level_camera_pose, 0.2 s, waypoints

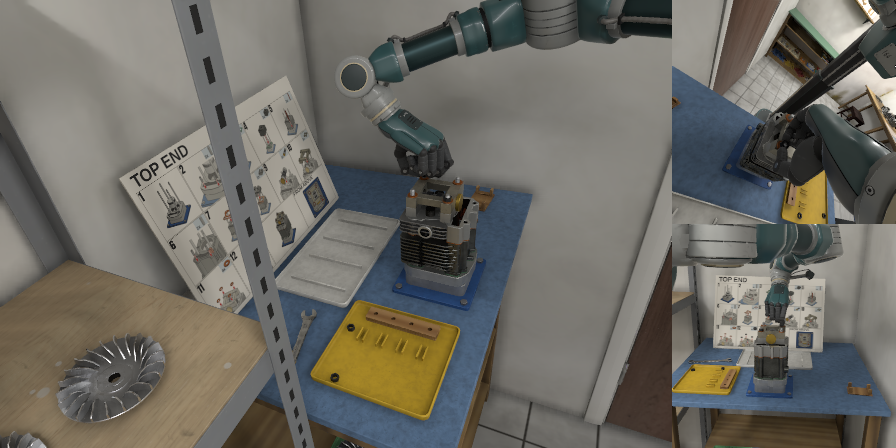R 119 441 764, 6 100 -3, 87 -7 -48, 4, tips 17 33 107, 19 60 108, 6 44 74, -10 40 66, -22 39 60. Base. Camera 1443, -6 57 82, 99 10 0
R530610441506600497587493452004t500500500i500500500m500500500r500500500l500500500 B500500500

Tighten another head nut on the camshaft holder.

R530611441505600497581494442004t500498500i500495500r500500499
